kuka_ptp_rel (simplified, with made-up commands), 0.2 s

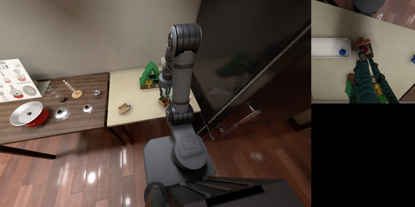R joints -3 5 19 132 -9 33 114, 489 -6 876, 1 0 -100, -82 57 -1, 36. Torso joints 720. Camera 9 156 1541, 54 -10 -84, -18 -98 0

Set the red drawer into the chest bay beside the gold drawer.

PTP_REL {A1 0.51, A2 -0.50, A3 -0.16, A4 0.35, A5 0.62, A6 -0.34, A7 -2.15}
